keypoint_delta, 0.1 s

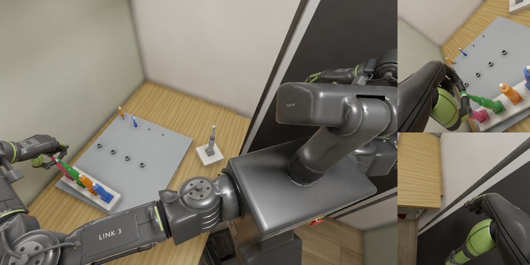R 460 497 536, 0 100 1, -57 0 82, 96, tips 15 -12 123, 21 106 124, 4 106 125, -13 107 122, -28 104 102. L -431 607 310, -1 100 5, -50 3 -86, 2, tips 18 -34 106, 19 -56 108, 7 -45 63, -10 -43 56, -22 -42 51. Base. Camera 848, 4 81 58, 100 -5 0

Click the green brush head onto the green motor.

R499500500500500500500500500 L499505500502501503498501495t502487493i502513492m500500501r500501500l501501500 B500500500
